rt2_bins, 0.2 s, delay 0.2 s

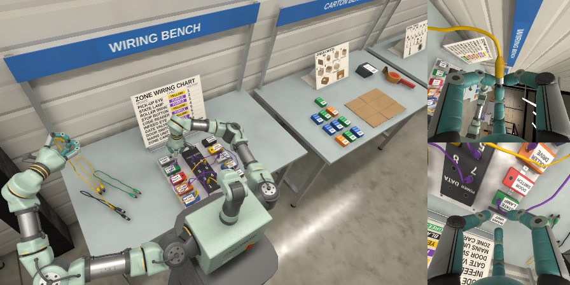R 538 -52 164, 3 2 -100, 1 100 2, 34, tips 0 -25 146, 22 13 146, -22 12 147. L 527 373 535, 67 -73 -17, 52 29 81, 13, tips 0 17 131, 12 -7 131, -11 -5 131. Base. Camera -242 334 1332, 49 -40 -77, -54 -84 9

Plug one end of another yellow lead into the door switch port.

0 128 128 128 128 128 128 194 128 128 128 128 128 128 128 128 128 128 128 141 128 128 128 255 128 128 128 128 128 128 128 128 128 128 128 128
